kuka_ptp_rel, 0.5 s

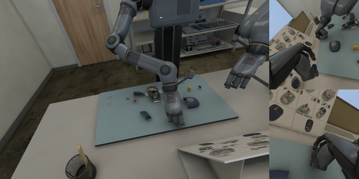R joints 40 35 -64 89 16 -58 85, 633 -61 773, 4 21 -98, 99 -17 1, 5, tips 17 31 108, 25 62 109, 6 44 75, -13 41 67. L joints 65 76 -84 117 67 -31 20, 559 159 876, 0 0 -100, -70 71 0, 4, tips 18 -32 108, 25 -61 109, 6 -43 74, -13 -40 67. Torso joints 640. Base. Camera 992 -180 1259, -77 -11 -63, -3 99 -14

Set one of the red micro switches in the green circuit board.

R: PTP_REL {A1 -0.31, A2 -0.34, A3 -0.16, A4 -0.71, A5 -0.51, A6 0.77, A7 0.05}
R: GRIP(8.7)
R: SET_thumb({thumb_x 0.1, thumb_y -3.0, thumb_z 0.0})
R: SET_index({index_x 0.1, index_y 2.9, index_z 0.0})
L: GRIP(4.3)
